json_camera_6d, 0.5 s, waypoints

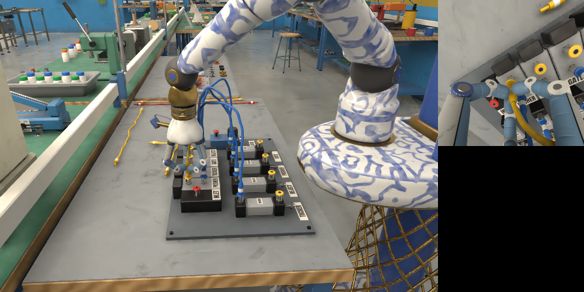R -82 61 817, 1 89 46, 85 -25 47, 8, tips 0 -11 130, 12 3 132, -11 5 132. Base. Camera 1309, -1 -89 -45
{"arm": {"position": [-0.082, 0.061, 0.817], "rotation": [-0.531, -0.385, 0.755, 0.847, -0.248, 0.469], "gripper": 0.008, "thumb": [0.000, -0.011, 0.130], "index": [0.012, 0.003, 0.132], "middle": [-0.011, 0.005, 0.132]}, "base": [0.000, 0.000, 0.000]}

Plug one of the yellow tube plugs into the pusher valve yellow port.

{"arm": {"position": [-0.082, 0.066, 0.816], "rotation": [-0.533, -0.385, 0.753, 0.846, -0.251, 0.471], "gripper": 0.000, "thumb": [0.000, -0.006, 0.127], "index": [-0.003, -0.002, 0.122], "middle": [0.005, -0.003, 0.121]}, "base": [0.000, 0.000, 0.000]}
